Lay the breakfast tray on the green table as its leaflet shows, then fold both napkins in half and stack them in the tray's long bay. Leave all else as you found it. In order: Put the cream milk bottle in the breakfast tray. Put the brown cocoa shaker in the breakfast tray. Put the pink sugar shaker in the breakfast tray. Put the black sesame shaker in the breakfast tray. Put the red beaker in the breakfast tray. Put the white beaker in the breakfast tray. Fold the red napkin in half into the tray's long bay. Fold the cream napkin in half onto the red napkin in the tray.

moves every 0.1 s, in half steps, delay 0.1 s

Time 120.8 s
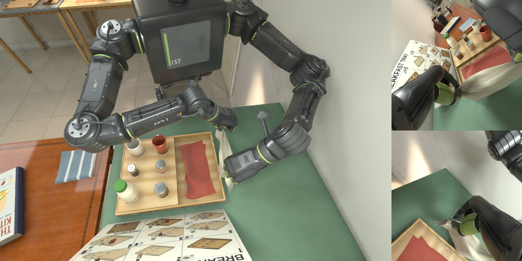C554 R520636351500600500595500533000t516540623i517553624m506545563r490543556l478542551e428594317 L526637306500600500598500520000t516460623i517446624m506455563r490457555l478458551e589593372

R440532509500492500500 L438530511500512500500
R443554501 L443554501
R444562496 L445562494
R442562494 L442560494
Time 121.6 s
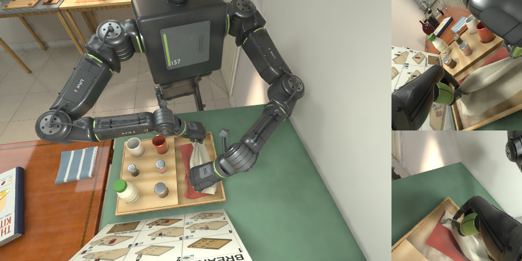C554 R494658351500600500593500537000t516540623i517553624m506545563r490543556l478542551e400600327 L500658306500600500599500513000t516460623i517446624m506455563r490457555l478458551e572603364

R463538497 L463538500e464512491
R469532498 L469530498
R475526498 L475526498
R479520500 L479518500
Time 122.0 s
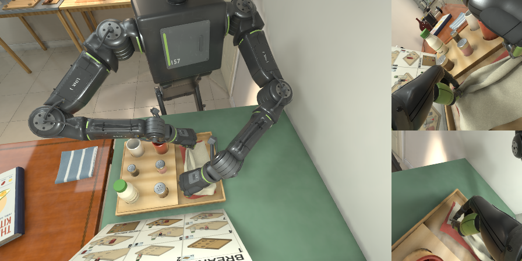C554 R486666350500600500593500537000t516540623i517553624m506545563r490543556l478542551e392600332 L492667305500600500599500513000t516460623i517446624m506455563r490457555l478458551e564606362

R488510502 L488508502
R497502503
hold
hold
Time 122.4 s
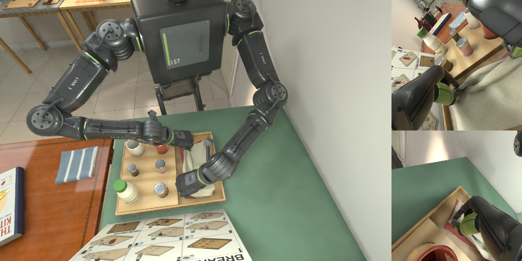C554 R484668349500600500593500537000t516540623i517553624m506545563r490543556l478542551e390600334 L489669304500600500599500513000t516460623i517446624m506455563r490457555l478458551e561608361

L501498502
hold
R503498503
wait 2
R503500503
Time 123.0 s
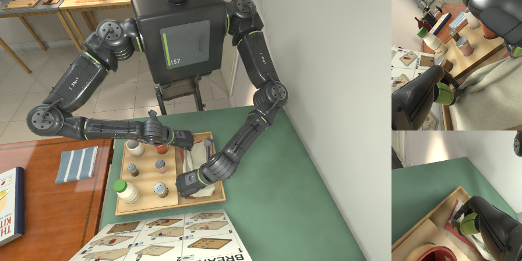C554 R484668350500600500593500537000t516540623i517553624m506545563r490543556l478542551e390600334 L489669304500600500599500513000t516460623i517446624m506455563r490457555l478458551e561608361

hold
hold
R498496501t500507497i501494497m500500502r500499502l500499501 L498498501t500493497i500507497m500500502r500501502l500501501
R496496501t500497500i500503500m500500504r500499503l501498505 L497496503t499503500i499497500m500501504r500501504l501502505
R496494501t500491501i499510501m500498508r500498508l501498505 L496494501t499510501i498491501m500501509r500502508
